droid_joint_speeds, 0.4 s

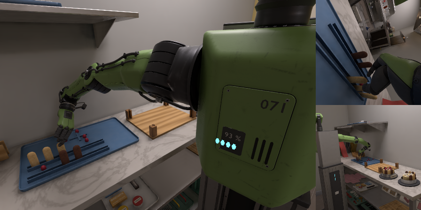R joints -54 79 26 93 0, 168 -688 911, 56 -14 -82, 24 97 0, 14, tips 15 27 124, 15 67 125, 7 44 74, -10 40 66. Torso joints 709. Base. Camera 346 25 1323, -71 -59 -39, -63 78 -3

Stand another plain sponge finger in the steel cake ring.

[0.00, -0.01, 0.02, -0.03, -0.01, 0.86, 0.000, 0.000, 0.000, 0.000, 0.000, 0.000, 0.000, 0.000, 0.000, 0.000, 0.000, 0.000, -0.003, 0.000, 0.000, 0.000]
